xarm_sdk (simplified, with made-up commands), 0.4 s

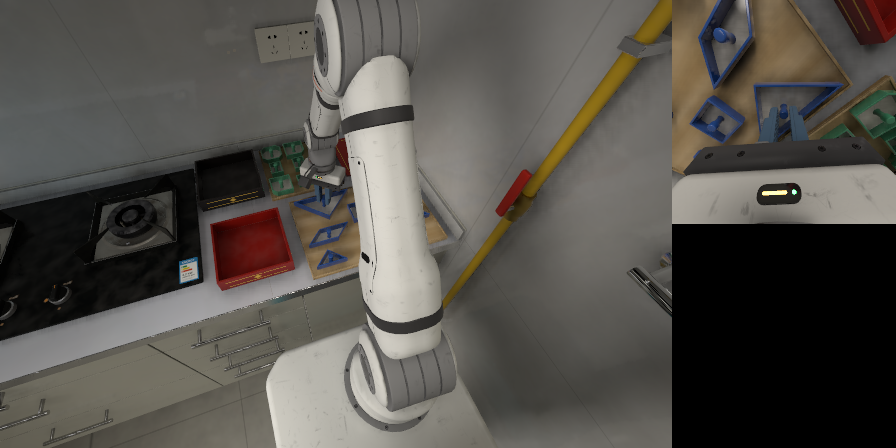R 548 -26 41, 0 0 -100, 64 77 0, 15. Base. Camera -6 126 688, 57 -19 -80, -32 -95 0
arm.set_servo_cartesian([548.0, -26.5, 41.2, 179.8, 0.0, 139.9])
arm.set_gripper_position(117)
base.move(0.0, 0.0, 0.0)

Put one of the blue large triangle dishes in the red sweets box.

arm.set_servo_cartesian([548.2, -26.5, 51.9, 179.8, -0.1, 139.9])
arm.set_gripper_position(59)
base.move(-0.1, 0.0, 0.0)
